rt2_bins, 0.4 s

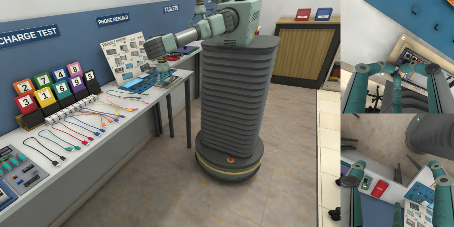R 380 -246 1082, 0 0 -100, 0 100 0, 142, tips 0 -82 147, 71 41 147, -71 41 147. L 384 286 818, 0 0 -100, 87 -50 0, 15, tips 0 16 133, 13 -8 133, -13 -7 132. Base. Camera -298 1200 1310, 49 -68 -54, -84 -54 -8

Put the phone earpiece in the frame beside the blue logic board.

0 128 128 128 128 128 128 0 128 128 128 128 128 128 128 128 128 128 128 141 128 128 128 228 128 128 128 128 128 128 128 128 128 128 128 128
